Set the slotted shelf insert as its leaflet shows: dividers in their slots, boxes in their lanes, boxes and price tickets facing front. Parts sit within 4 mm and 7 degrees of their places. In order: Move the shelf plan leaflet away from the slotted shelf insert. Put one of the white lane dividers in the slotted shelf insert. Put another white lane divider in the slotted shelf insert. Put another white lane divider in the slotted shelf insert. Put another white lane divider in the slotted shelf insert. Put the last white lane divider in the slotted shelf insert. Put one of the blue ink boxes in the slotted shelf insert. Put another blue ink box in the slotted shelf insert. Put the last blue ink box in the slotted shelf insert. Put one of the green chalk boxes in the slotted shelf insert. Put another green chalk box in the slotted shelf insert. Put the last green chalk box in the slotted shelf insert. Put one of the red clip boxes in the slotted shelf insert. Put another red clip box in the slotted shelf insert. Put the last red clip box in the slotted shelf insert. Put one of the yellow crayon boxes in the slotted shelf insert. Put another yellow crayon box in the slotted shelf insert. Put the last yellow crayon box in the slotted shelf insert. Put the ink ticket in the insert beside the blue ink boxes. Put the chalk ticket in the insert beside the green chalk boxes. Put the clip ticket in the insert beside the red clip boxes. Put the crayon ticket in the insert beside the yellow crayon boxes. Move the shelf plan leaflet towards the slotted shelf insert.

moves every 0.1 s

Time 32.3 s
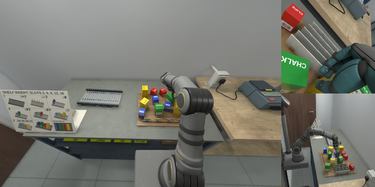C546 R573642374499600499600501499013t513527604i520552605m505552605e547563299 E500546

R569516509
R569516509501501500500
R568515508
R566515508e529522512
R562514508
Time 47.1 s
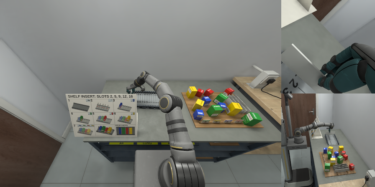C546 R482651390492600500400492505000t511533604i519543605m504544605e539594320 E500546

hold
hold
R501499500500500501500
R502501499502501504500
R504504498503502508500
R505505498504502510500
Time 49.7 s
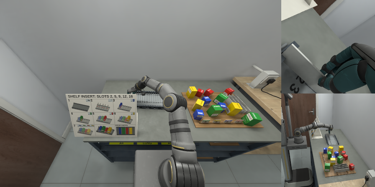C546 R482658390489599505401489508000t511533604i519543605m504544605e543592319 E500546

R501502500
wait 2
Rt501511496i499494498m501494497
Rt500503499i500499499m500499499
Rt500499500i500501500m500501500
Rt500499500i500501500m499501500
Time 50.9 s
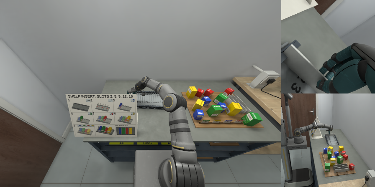C546 R482659390489599506401489508010t511527604i519550605m504550606e543592319 E500546

Rt501499500
Ri501501500
hold
hold
R502485499500501500500
R507470498500504500500
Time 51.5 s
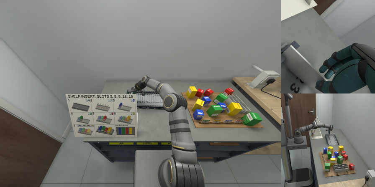C546 R483656390489599506401489509013t512527604i520552605m505552606e543592319 E500546

R523462493500514500500
R539465488499524499500
R552472483499532499500
R557479482498535499500
R558485481498536499500
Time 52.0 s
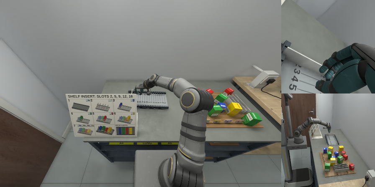C546 R502642384493599508413490548013t512527604i520552605m505552606e553570305 E500546

R557488482498535499500
R557489482498535499500
R557489483498535499500
R557490483497536499500
R557491483497536500500
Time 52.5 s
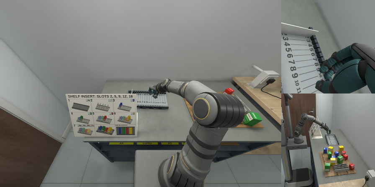C546 R528638376499600508452493588013t512527604i520552605m505552606e553555285 E500546

R557492483498536500500
R557492483498536500500
R557493483498535500500
R557493483498535500500
R558494484498536500500
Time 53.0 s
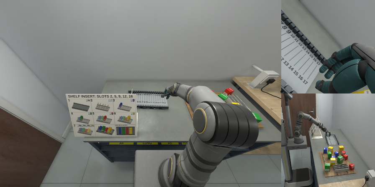C546 R554634368501600505507495600013t512527604i520552605m505552606e546550273 E500546

R558495484498536500500
R558496484498536501500
R558496484498536501500
R559497484498536501500
R559498484498536500500
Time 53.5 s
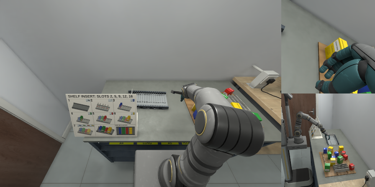C546 R580633361500600502559498581013t512527604i520552605m505552606e546550270 E500546

R557501485498535500500
R552504486498532500500
R536504491498522500500
R518502496
hold
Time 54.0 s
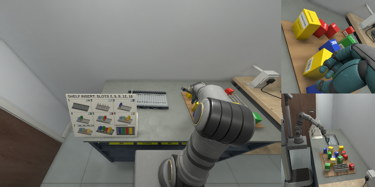C546 R596634356499600500584501555013t512527604i520552605m505552606e547551275 E500546

hold
R500500501500500499500
hold
hold
R500500500
hold
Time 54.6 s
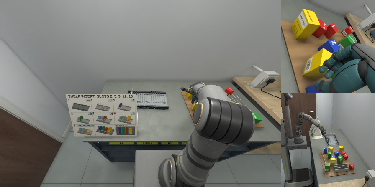C546 R596634356500600500584500555013t512527604i520552605m505552606e547551275 E500546

B500495500
B499486500
B499475500
B498465500
B498456500
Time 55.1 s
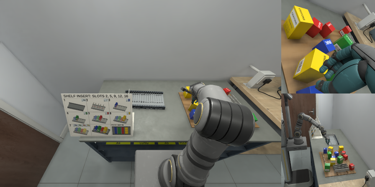C546 R597634356500600500584500555013t512527604i520552605m505552606e548551275 E500546

B498448500
B498442501
B497437501
B496433500
B496430500
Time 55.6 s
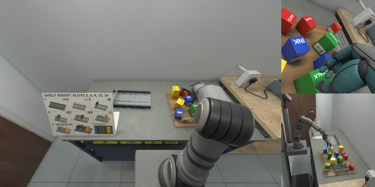C546 R596634356500600500584500555013t512527604i520552605m505552606e548551275 E500546

B497430500
B497432500
B497435501
B497439501
B498445500
